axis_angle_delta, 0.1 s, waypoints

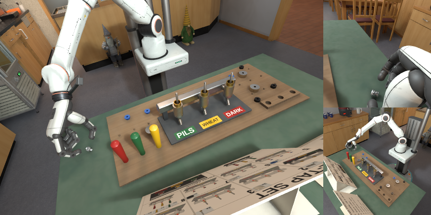R 584 -485 31, 31 28 -91, 72 -70 3, 31, tips 23 29 161, 23 101 159, 9 62 105, -14 57 94, -30 56 85. Base. Camera 1019 -262 518, -69 16 -70, 36 92 -14

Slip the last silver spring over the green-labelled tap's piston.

position: 0.0 0.0 -0.5; rotation: 0.02 -0.96 -0.27 0.4; gripper: 2.2; thumb: 0.1 0.7 -0.6; index: 0.1 -1.0 -0.3; middle: 0.0 0.0 0.0; ring: 0.0 0.0 0.0; little: 0.0 0.0 0.0
base: 0.0 0.1 0.0
